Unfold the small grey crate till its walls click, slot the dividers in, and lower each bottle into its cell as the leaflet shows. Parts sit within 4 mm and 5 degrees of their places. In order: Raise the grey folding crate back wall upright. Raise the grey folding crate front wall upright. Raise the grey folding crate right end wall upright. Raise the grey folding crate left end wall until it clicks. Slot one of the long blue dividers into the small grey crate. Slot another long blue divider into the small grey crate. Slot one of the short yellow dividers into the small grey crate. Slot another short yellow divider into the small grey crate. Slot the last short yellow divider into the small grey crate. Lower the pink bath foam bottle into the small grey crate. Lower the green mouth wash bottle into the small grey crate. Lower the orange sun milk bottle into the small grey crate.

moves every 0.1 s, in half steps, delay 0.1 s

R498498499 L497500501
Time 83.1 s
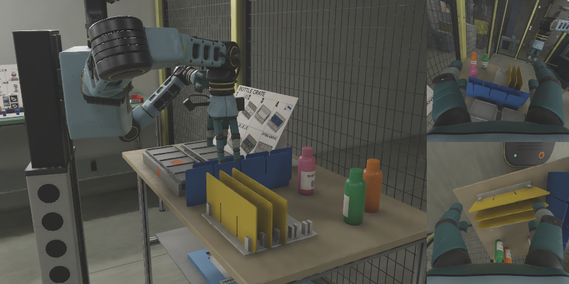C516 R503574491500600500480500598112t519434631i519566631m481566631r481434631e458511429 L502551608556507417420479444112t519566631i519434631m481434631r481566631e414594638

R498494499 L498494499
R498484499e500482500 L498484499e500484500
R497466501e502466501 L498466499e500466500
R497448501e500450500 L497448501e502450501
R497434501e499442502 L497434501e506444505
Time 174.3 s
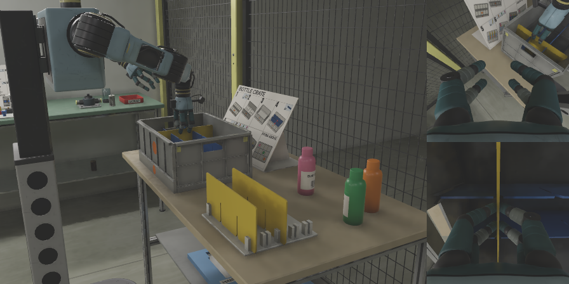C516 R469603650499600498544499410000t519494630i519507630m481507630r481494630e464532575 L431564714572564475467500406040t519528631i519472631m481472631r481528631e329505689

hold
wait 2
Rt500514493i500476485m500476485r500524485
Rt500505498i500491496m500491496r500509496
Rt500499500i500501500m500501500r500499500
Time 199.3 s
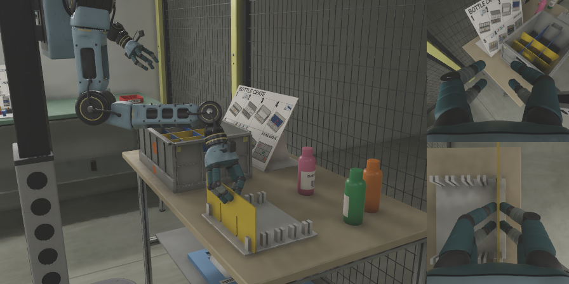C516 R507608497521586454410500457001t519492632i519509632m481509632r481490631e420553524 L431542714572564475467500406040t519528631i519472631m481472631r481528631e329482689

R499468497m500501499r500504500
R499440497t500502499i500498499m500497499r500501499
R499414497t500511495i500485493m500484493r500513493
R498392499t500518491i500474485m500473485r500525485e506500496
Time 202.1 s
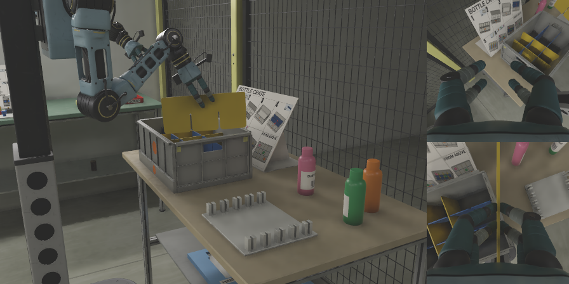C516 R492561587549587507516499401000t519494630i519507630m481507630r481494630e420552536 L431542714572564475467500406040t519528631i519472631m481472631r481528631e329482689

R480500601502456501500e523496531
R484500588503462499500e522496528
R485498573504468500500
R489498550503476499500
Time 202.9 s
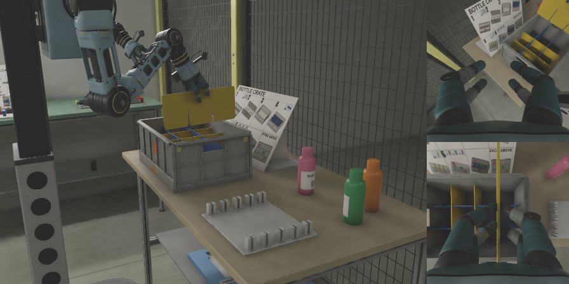C516 R488561607545587521543500410000t519494630i519507630m481507630r481494630e424551542 L431542714572564475467500406040t519528631i519472631m481472631r481528631e329482689

hold
R501502498497500505500
R503506499493498510500
R504510500489498513500i500468478m500469478r500529480e524494518
R504512500489498513500e528494511
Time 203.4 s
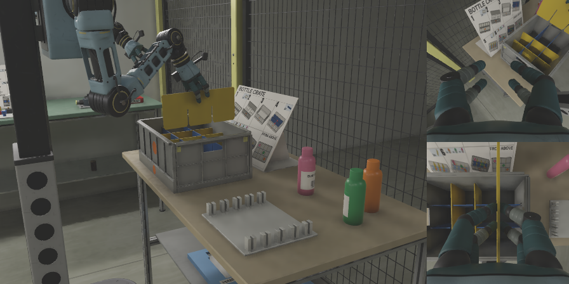C516 R488562607542589519543499410000t519494630i519507630m481507630r481494630e426551544 L431542714572564475467500406040t519528631i519472631m481472631r481528631e329482689

R503524499e520498501
R502534496
R504532500
R508522502
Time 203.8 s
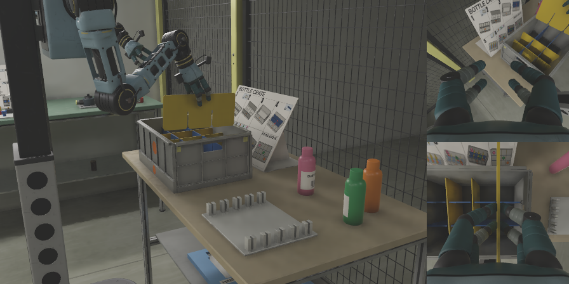C516 R489566607538591516544498410000t519494630i519507630m481507630r481493630e428551543 L431542714572564475467500406040t519528631i519472631m481472631r481528631e329482689

R504520500502500496500
R497526496503500493500
R490540493505500489500
R486550491504500491500
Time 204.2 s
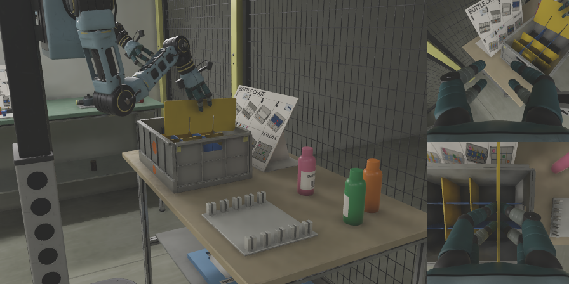C516 R490570608540590517544497410000t519494630i519507630m481507630r481493630e426552541 L431542714572564475467500406040t519528631i519472631m481472631r481528631e329482689

R490558493503500493500
R494564495
R497576496
R499588497e494502480
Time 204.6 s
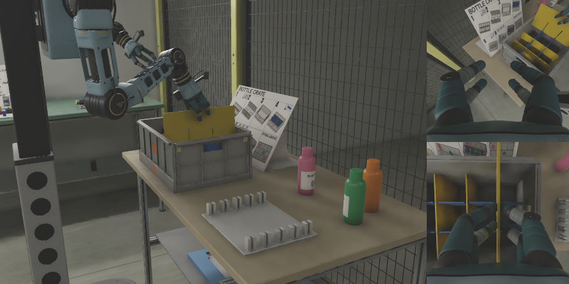C516 R488580607543588518544497410000t519494630i519507630m481507630r481493630e422552536 L431542714572564475467500406040t519528631i519472631m481472631r481528631e329482689

R497598496e496502480
R498600495e499502484
R497594496e500500491
R497584496
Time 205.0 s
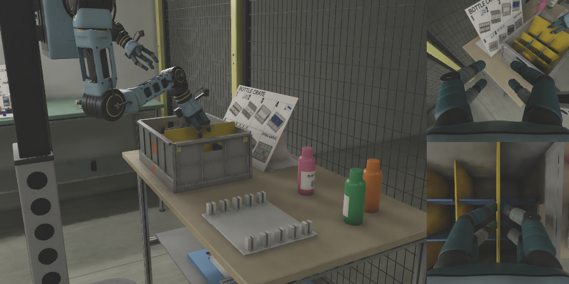C516 R488596607543588518543497410000t519494630i519507630m481507630r481493630e422553534 L431542714572564475467500406040t519528631i519472631m481472631r481528631e329482689

R497566496
R497548496
R499528497
R499512497
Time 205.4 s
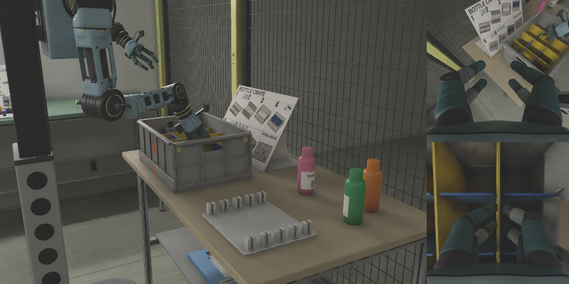C516 R488607607543588518543497410000t519494630i519507630m481507630r481493630e422553533 L431542714572564475467500406040t519528631i519472631m481472631r481528631e329482689

hold
hold
hold
Rt500510495i500482491m500483491r500516492
Rt500500501i500501500m500500501r500500501
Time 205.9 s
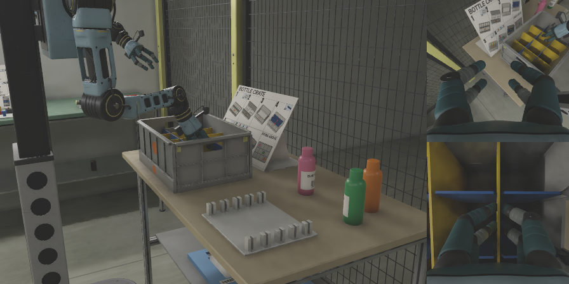C516 R488608607543588518544497410000t519494630i519508631m481507630r481493630e422553533 L431542714572564475467500406040t519528631i519472631m481472631r481528631e329482689

Rt500498500i500502500m500502500r500498500
Rt500496500i500504500m500504500r500496500
Rt500489499i500510499m500510499r500489499
Rt500476500i500523499m500524499r500476499
Rt500479501i500520500m500521500r500479500
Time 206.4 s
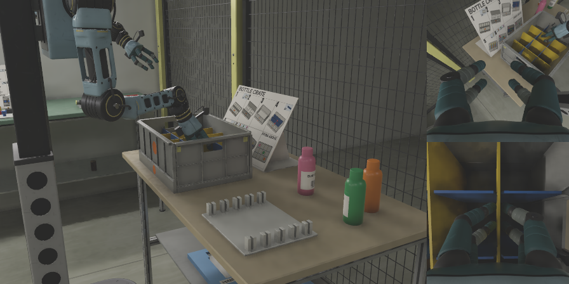C516 R488608607543588518544497410014t519485630i519515631m481515631r481485630e422553533 L431542714572564475467500406040t519528631i519472631m481472631r481528631e329482689

hold
hold
hold
R499488497t500499500
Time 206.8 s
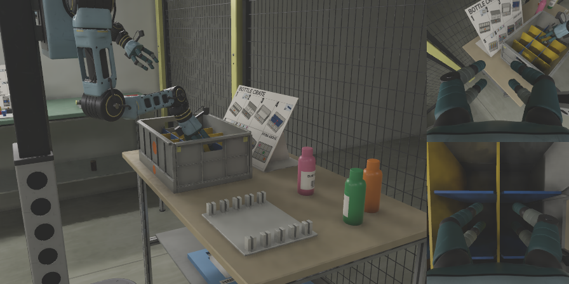C516 R488608607543588518544497410048t519468631i519532631m481532631r481468630e422553533 L431542714572564475467500406040t519528631i519472631m481472631r481528631e329482689

R501466498
R499436497
R499410497
R499388497e505500509
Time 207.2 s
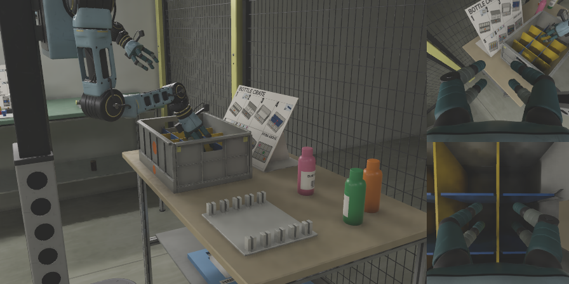C516 R488604607543588518544497410049t519467631i519532631m481533631r481468630e421553533 L431542714572564475467500406040t519528631i519472631m481472631r481528631e329482689

R501374498e512500517
R501366498e517498524
R502362496e523496531
R509360491500498500500
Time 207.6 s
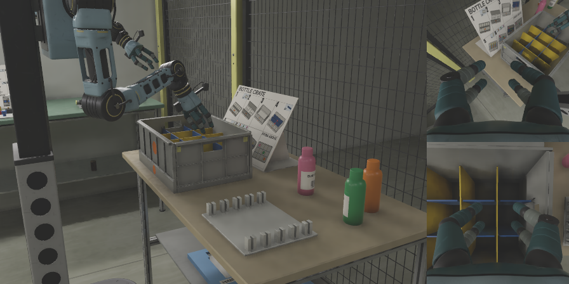C516 R488584607543588519544498410049t519467631i519532631m481533631r481467630e422553535 L431542714572564475467500406040t519528631i519472631m481472631r481528631e329482689

R518364482501496498500
R530368470504494495500
R545376457505492494500
R558390444507490490500
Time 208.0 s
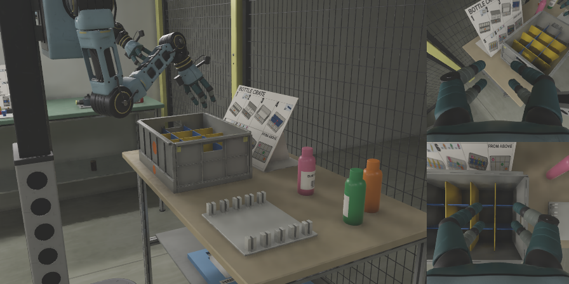C516 R492559604544587521546498411049t519467631i519532631m481533631r481467630e429551541 L431542714572564475467500406040t519528631i519472631m481472631r481528631e329482689

R572406433510486489500e559492488
R584426423511484486500
R593444414512482484500
R598464407512480484500
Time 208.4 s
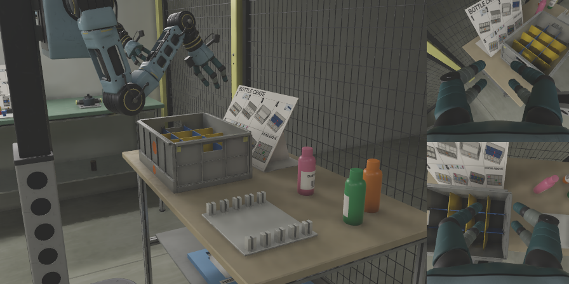C516 R504544593547583530553500415049t519467631i519533631m481533631r481467630e438550538 L431542714572564475467500406040t519528631i519472631m481472631r481528631e329482689

R602478405515480483500
R603490406515480483500
R604496404515480483500
R604498404513480482500
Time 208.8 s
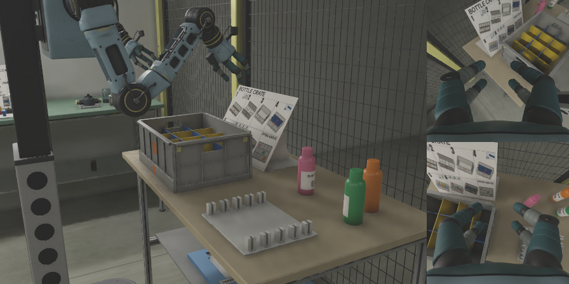C516 R519540580549577541562502422049t519467631i519533631m481533631r481467630e442550532 L431542714572564475467500406040t519528631i519472631m481472631r481528631e329482689

R602500403515480483500
R601500406515482483500
R594502412515484483500
R582500422511486486500
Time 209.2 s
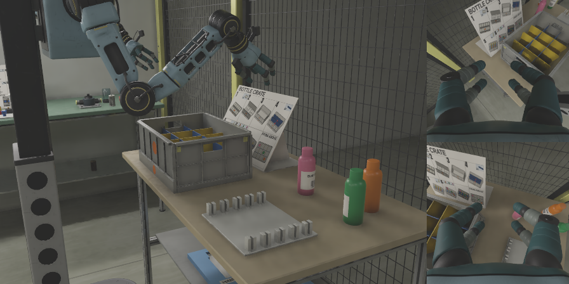C516 R538540564550567554572502431049t519467631i519533631m481533631r481467630e450546523 L431542714572564475467500406040t519528631i519472631m481472631r481528631e329482689

R566502436509488486500
R546500456506492492500
hold
R508500488
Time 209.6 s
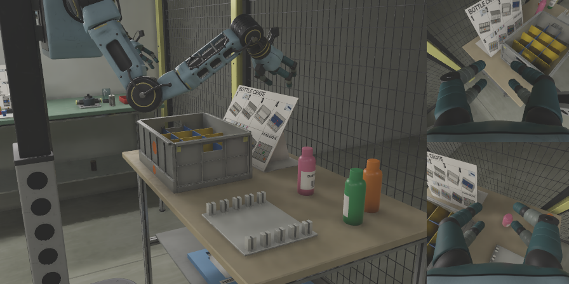C516 R549540554550561561577500436049t519467631i519533631m481533631r481467630e455544519 L431542714572564475467500406040t519528631i519472631m481472631r481528631e329482689

hold
hold
hold
hold
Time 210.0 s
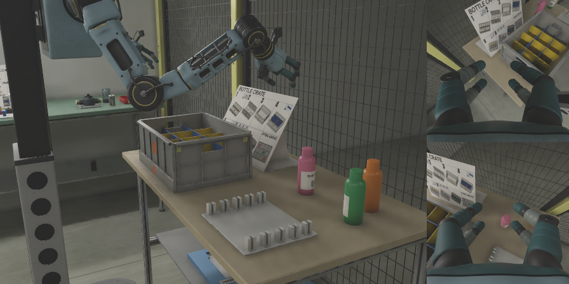C516 R550540553551561561577500436049t519467631i519533631m481533631r481467630e455544519 L431542714572564475467500406040t519528631i519472631m481472631r481528631e329482689

hold
B501496503
B503485513
B506469527
B509456538
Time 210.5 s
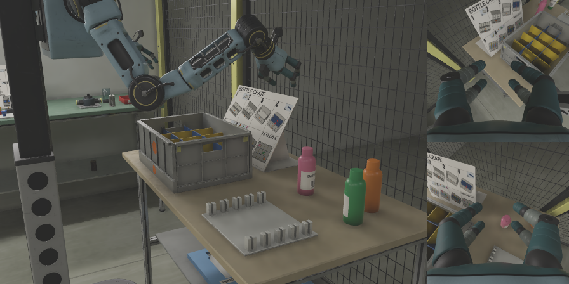C516 R551539555550561562578500437049t519467631i519533631m481533631r481467630e457544518 L430542713573564476468500405040t519528631i519472631m481472631r481528631e329482686

B511449543
B511450542
B509458536
B506472524
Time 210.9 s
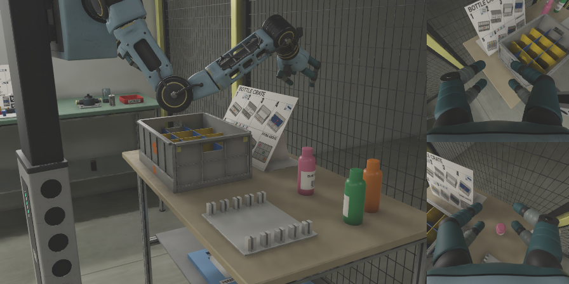C516 R568541557541561568585501448049t519467631i519533631m481533631r481467630e480543511 L427541699575565486481501402040t519528631i519472631m481472631r481528631e329482659

B503488511
hold
hold
hold
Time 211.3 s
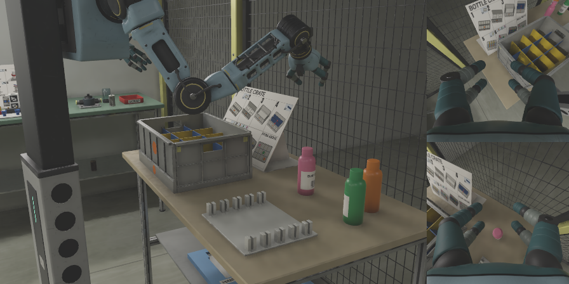C516 R571540560539561569587500450049t519467631i519533631m481533631r481467630e483544510 L425542698576564488484500401040t519528631i519472631m481472631r481528631e329482656

hold
hold
hold
hold
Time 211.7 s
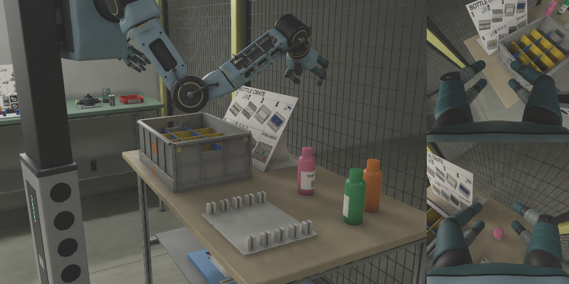C516 R570540560539561569587500450049t519467631i519533631m481533631r481467630e483544510 L425542698576564488484500401040t519528631i519472631m481472631r481528631e329482656

hold
hold
R499506497e502506501 L499506497e502508501
R502520496e502518501 L502518496e502520501
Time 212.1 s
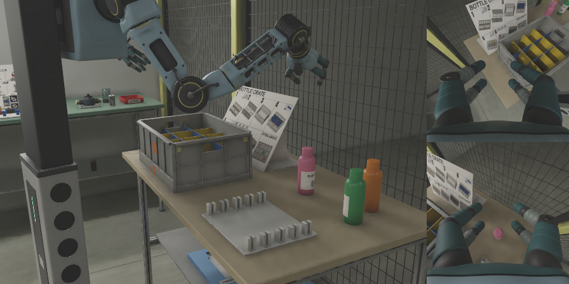C516 R570540561539561569587500450049t519467631i519533631m481533631r481467630e483544510 L425542698576564488484500401040t519528631i519472631m481472631r481528631e329482656

R502536496e502534501 L502534496e502536501
R499548497e500546500 L499548497e502546501
R498560499e496554500 L498560499e503552504
R496562498e496556500 L498562499e503554504
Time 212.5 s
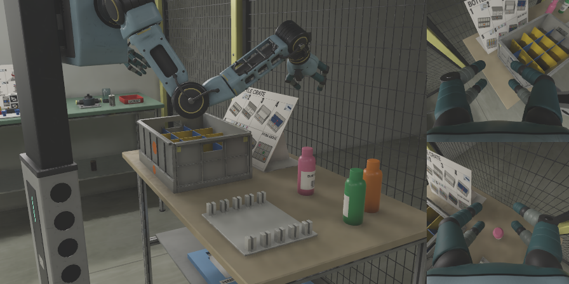C516 R570546560539561569587500450049t519467631i519533631m481533631r481467630e482550510 L425548698576564488484500401040t519528631i519472631m481472631r481528631e330489656

R499560497e497556501 L499558497e503554504
R499554497e500554500 L499554497e500554500
R499554497e502554501 L499552497e500554500
R499552497e502554501 L499552497e500556500
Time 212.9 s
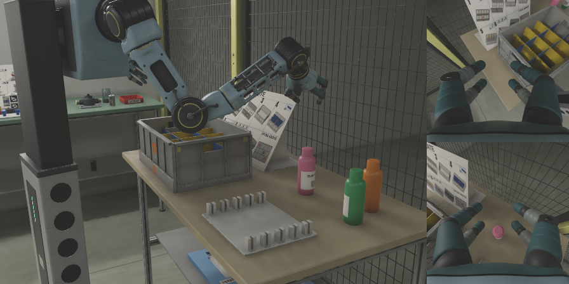C516 R570556561539561569587500450049t519467631i519533631m481533631r481467630e482560510 L425558698576564488484500401040t519528631i519472631m481472631r481528631e330498656

R499554497e502554501 L499552497e500556500
R499552497e502554501 L499552497e500554500
R499554497e500554500 L499554497e502554501
R499552497e502554501 L499552497e502554501
